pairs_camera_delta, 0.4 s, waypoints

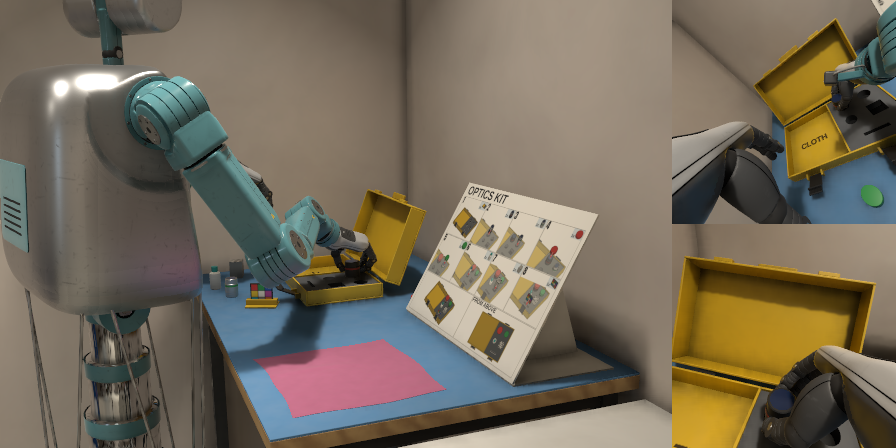R 37 99 1690, 1 71 71, 99 -12 11, 29, tips 15 25 124, 21 68 125, 4 70 125. L -207 -25 1698, 3 98 19, -79 14 -59, 96, tips 15 12 123, 21 -106 124, 4 -106 125. Base. Camera 480, -3 -98 -19

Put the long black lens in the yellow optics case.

R: position x=+0 y=+5 z=+1 grip=-15 thumb thumb_x=+1 thumb_y=+18 thumb_z=-5 index index_x=-1 index_y=-12 index_z=-3 middle middle_x=+1 middle_y=-7 middle_z=-2 | L: position x=+0 y=+0 z=+0
